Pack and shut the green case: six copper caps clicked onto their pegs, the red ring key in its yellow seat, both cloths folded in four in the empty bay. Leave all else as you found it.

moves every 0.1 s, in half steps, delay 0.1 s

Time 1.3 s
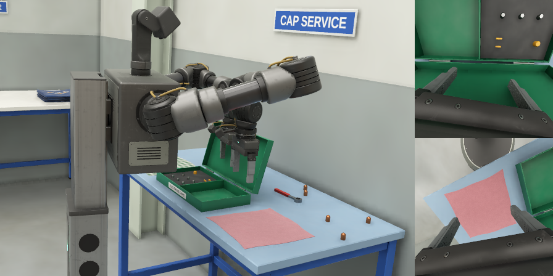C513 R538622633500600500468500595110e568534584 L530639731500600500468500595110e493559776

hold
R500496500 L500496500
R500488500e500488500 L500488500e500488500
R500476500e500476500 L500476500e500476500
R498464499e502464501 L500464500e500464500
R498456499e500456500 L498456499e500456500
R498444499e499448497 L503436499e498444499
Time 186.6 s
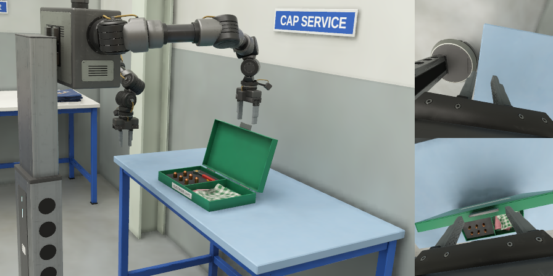C513 R547599742500600500554500416088e518510691 L414647803500600500590500544032e384554851

hold
R498500499
R498500499500500500467
hold
hold
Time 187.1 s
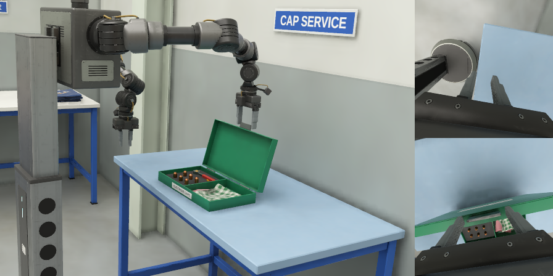C513 R547603742500600500554500416088e518513692 L414647803500600500590500544032e384554851

hold
hold
hold
R496498495
R477492484e507484474
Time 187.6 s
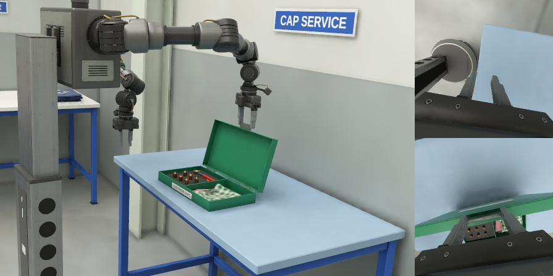C513 R547603742500600500554500416070e518513692 L414647803500600500590500544032e384554851

R453486469
R427482454
R412486444
R407494441
R407504441e504484444
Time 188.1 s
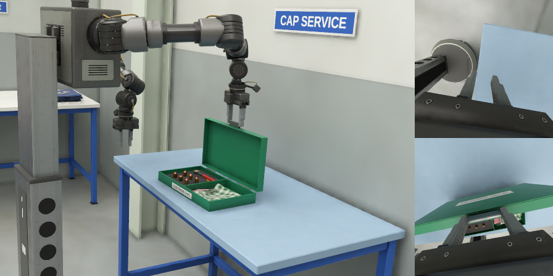C513 R533600732501600501554500416070e521509678 L414647803500600500590500544032e384553851

R408516442e502484452
R408524444e502498461
R411534445
R416540450
R419550452
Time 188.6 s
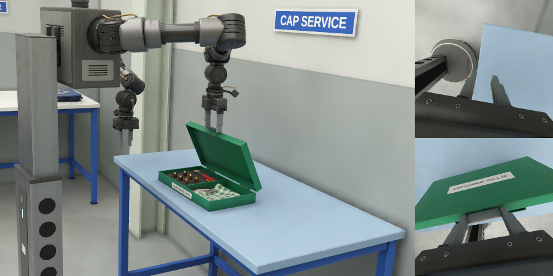C513 R511605718501600501555500416070e522508665 L414647803500600500590500544032e384553851

R420558454
R427564458
R431572463
R437580465
R444584469
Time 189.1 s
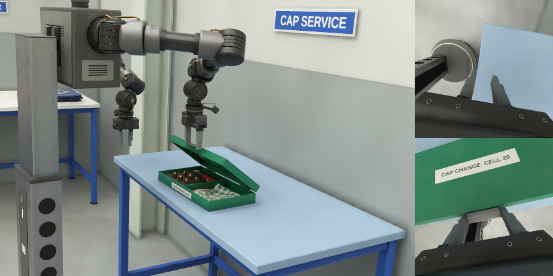C513 R493621706501600501555501416070e522521661 L414647803500600500590500544032e384553851

R453588474
R460590477
R470582484
R476570490
R483556494
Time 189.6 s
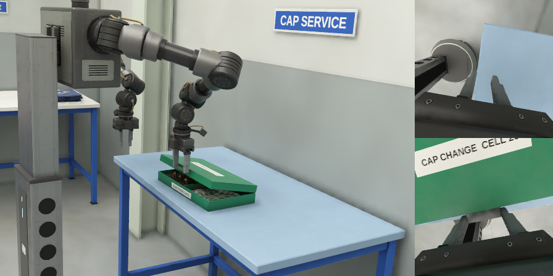C513 R484642701501600501555500416070e520540661 L414647803500600500590500544032e384553851

R487546495
R490542497
R492536498
R494524499
R496514500499500502521
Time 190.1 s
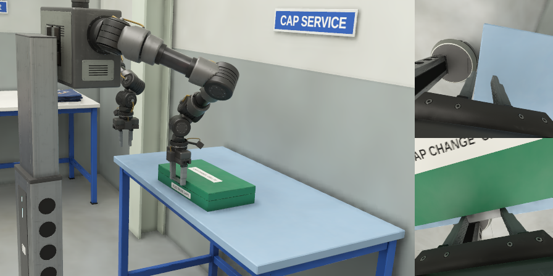C513 R482652700501600501554500416070e517549661 L414647803500600500590500544032e384553851

hold
hold
hold
hold
hold
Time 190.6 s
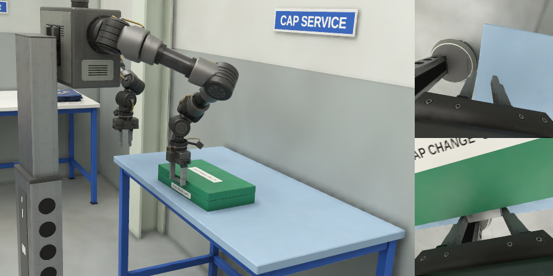C513 R481653699501600500555500416081e517549661 L414647803500600500590500544032e384554851

hold
R500498500
R500496500500500500510
R500482500
R500464500e511472505
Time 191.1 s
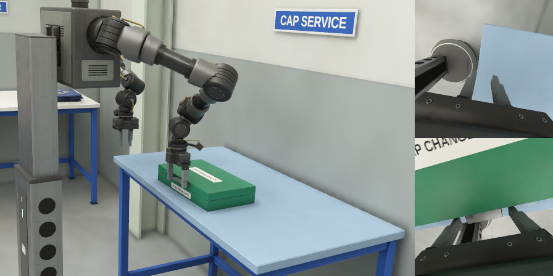C513 R481654699500600500554500416100e517550661 L414647803500600500590500544032e384553851

R503446499
R509434500
R527424505
R546418508
R563420508
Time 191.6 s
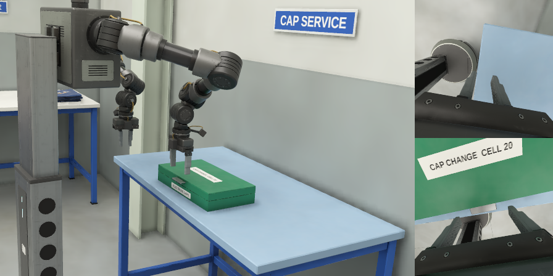C513 R485638700500600500554500416100e520540660 L414647803500600500590500544032e384554851

R571426510
R565440509
R552452509e503454486
R529474506e503470495
R511490501
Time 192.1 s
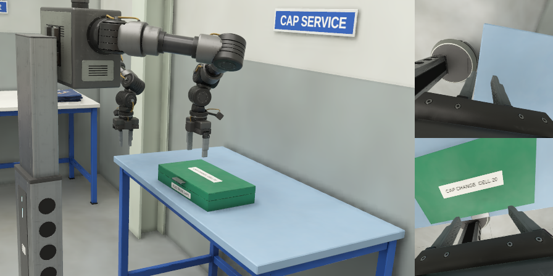C513 R500623702500600500554500416100e522525654 L414647803500600500590500544032e384554851

hold
hold
hold
hold
hold
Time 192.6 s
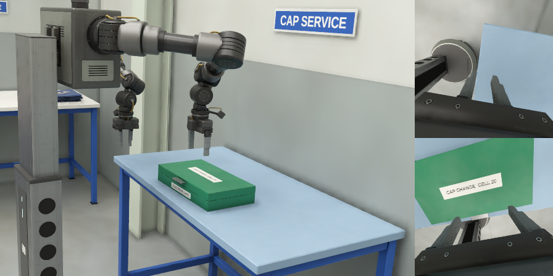C513 R500622702500600500554500416100e522523654 L414647803500600500590500544032e384554851

hold
hold
hold
hold
hold
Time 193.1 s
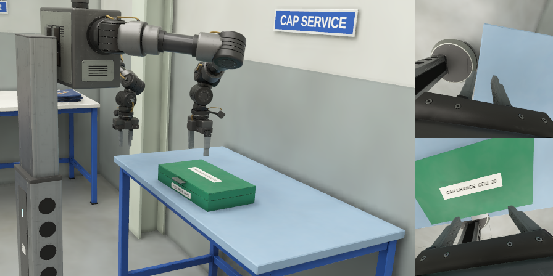C513 R500622702500600500554500416100e522523654 L414647803500600500590500544032e384554851

done
